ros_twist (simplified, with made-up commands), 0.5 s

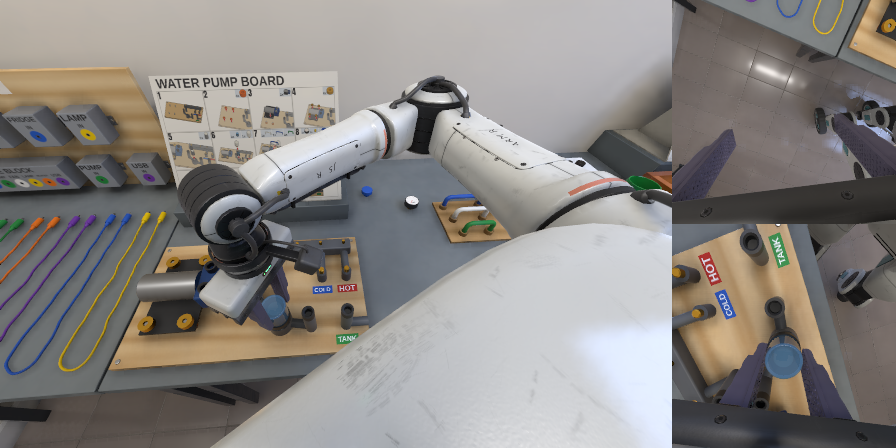R 332 -45 91, 0 0 -100, -54 84 0, 43. L 330 430 270, 0 0 -100, 0 -100 0, 128. Base. Head -34 49. Camera 134 -44 511, 54 -37 -76, -56 -83 0

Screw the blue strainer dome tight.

right_twist: {linear: {x: 0.000, y: 0.000, z: 0.000}, angular: {x: 0.00, y: 0.00, z: -1.32}}
right_gripper: {position: 0.037}
left_twist: {linear: {x: 0.000, y: 0.000, z: 0.000}, angular: {x: 0.00, y: 0.00, z: 0.00}}
left_gripper: {position: 0.128}
cmd_vel: {linear: {x: 0.000, y: 0.000}, angular: {z: 0.000}}
head: {pan: 0.00, tilt: 0.00}
